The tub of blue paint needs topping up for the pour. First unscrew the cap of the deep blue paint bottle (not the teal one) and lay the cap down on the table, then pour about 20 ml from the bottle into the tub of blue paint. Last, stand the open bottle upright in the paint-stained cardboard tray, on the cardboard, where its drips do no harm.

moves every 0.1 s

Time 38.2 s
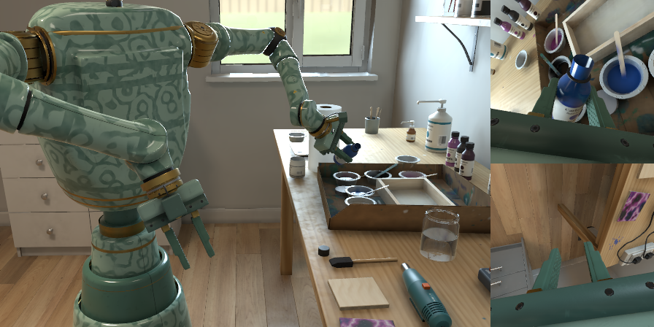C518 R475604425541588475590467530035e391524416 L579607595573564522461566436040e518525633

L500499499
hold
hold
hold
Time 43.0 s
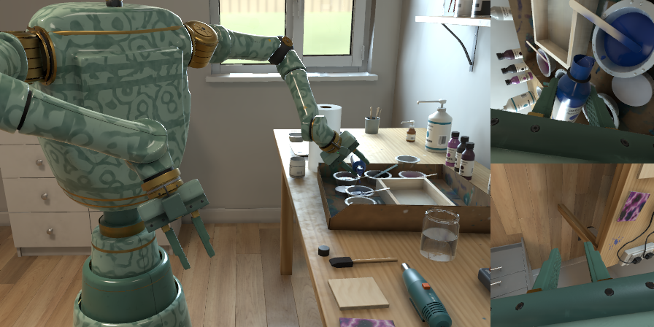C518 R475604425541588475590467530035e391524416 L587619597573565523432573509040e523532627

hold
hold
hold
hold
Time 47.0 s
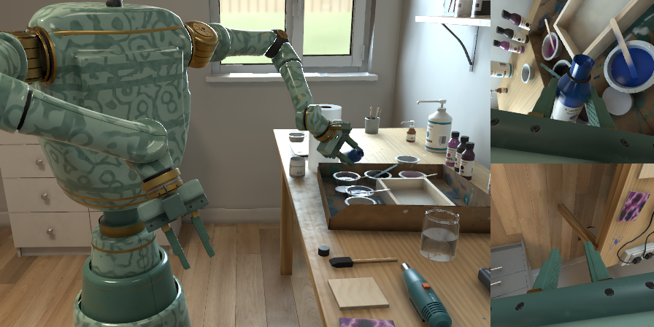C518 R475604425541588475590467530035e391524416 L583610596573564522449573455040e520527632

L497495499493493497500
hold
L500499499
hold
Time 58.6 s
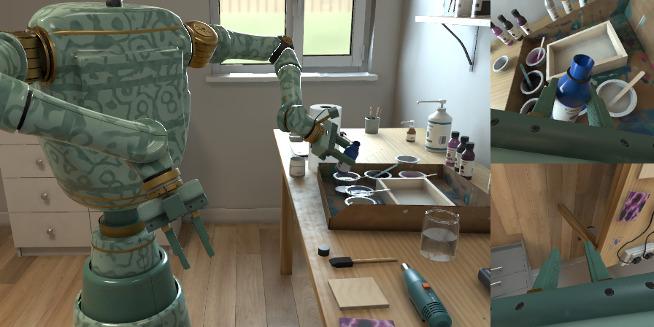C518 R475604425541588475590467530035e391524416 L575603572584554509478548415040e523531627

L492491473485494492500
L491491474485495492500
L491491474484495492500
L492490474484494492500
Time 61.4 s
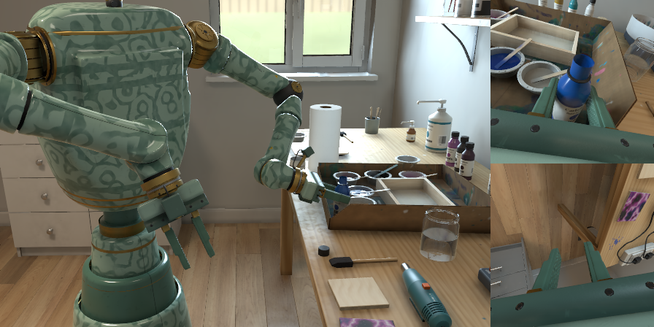C518 R475604425541588475590467530035e391524416 L565622544594534503504500400040e528561598

L499503500
L500503500
L500499500
L500499501
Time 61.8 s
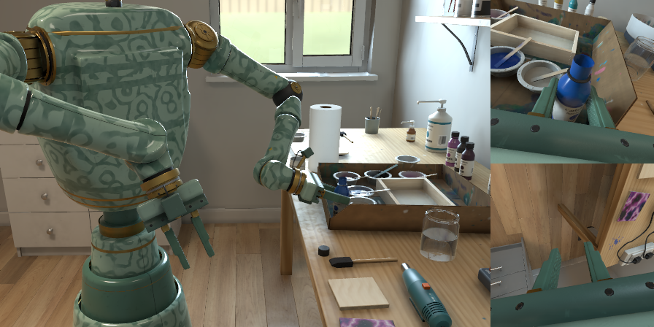C518 R475604425541588475590467530035e391524416 L565622543594534503504500400040e527562598

hold
hold
hold
hold
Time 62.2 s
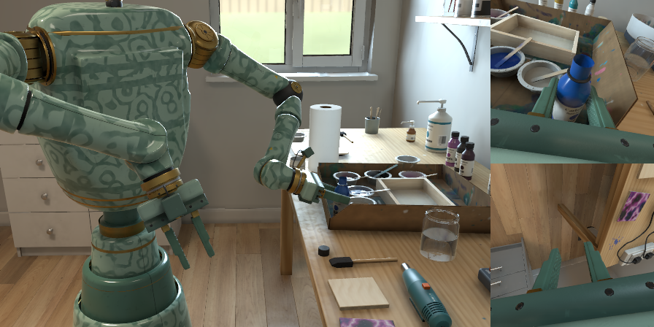C518 R475604425541588475590467530035e391524416 L565622544594534503504500400040e528562598

L500500500500500500520
hold
hold
hold
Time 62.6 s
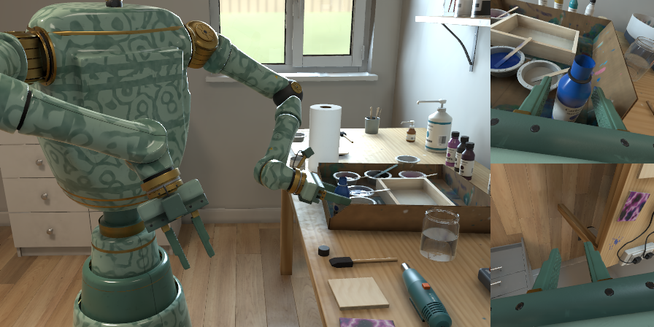C518 R475604425541588475590467530035e391524416 L565622544594534503504500400060e528562598

L499499500
L495495500
L491490500
L486484500
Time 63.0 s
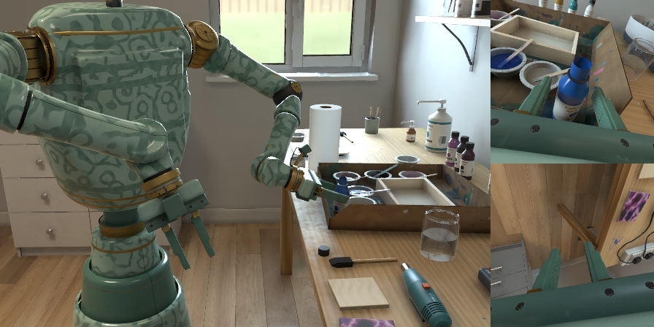C518 R475604425541588475590467530035e391524416 L563619544594534503504500400060e527562599

L484478500
L483470499
L484464500500499500500
L486460500
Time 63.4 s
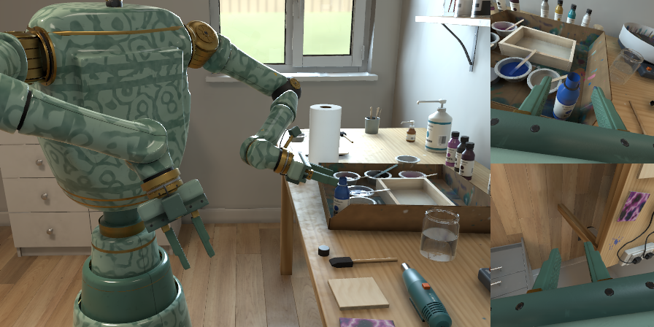C518 R475604425541588475589467530035e391524416 L555606543594535503504500400060e527560603

L489458500e501492507
L493463500
L496471500
L498484500
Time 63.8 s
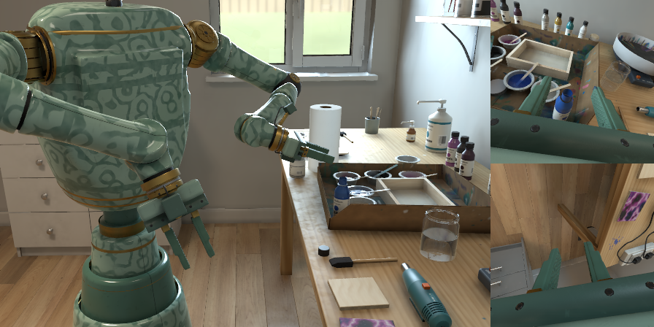C518 R475604425541588475590467530035e391524416 L552592543594535503504500400060e527557606

hold
hold
hold
hold
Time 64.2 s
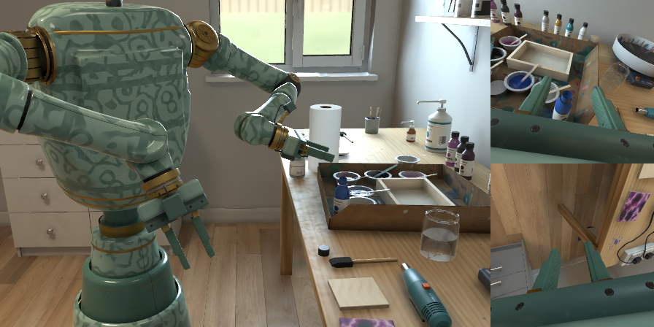C518 R475604425541588475590467530035e391524416 L552592543594534504504500400060e527557606

hold
hold
hold
hold
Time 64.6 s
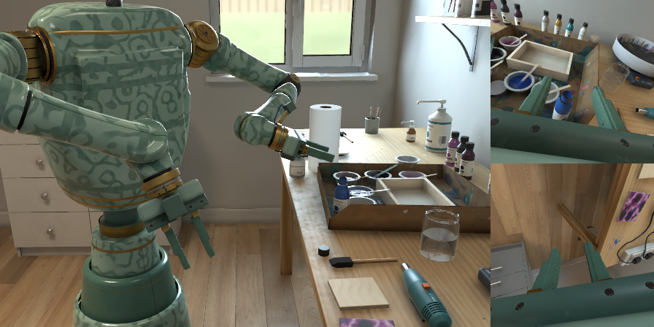C518 R475604425541588475589467530035e391524416 L552592543594534504504500400060e527557606

hold
hold
hold
hold
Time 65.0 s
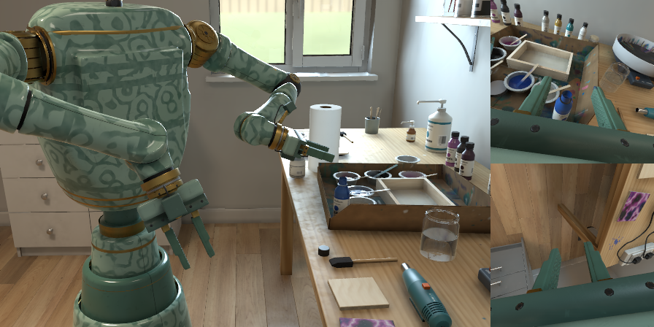C518 R475604425541588475590467530035e391524416 L552592543594534504504500400060e527558606

hold
hold
hold
hold
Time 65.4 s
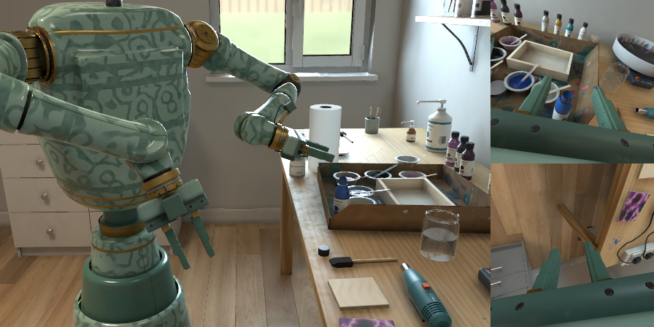C518 R475604425541588475590467530035e391524416 L552592543594534504504500400060e527558606

done
